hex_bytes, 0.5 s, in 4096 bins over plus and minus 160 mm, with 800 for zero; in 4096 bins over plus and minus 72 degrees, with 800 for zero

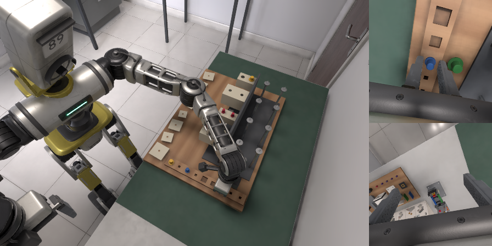R -278 507 66, 0 100 0, 67 0 74, 110. L 142 832 271, 0 100 -1, 48 1 88, 26. Base. Camera 877, 0 83 55, 100 0 0

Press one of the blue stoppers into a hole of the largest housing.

8008008008008008000007FE80079C800800800FFB800800800
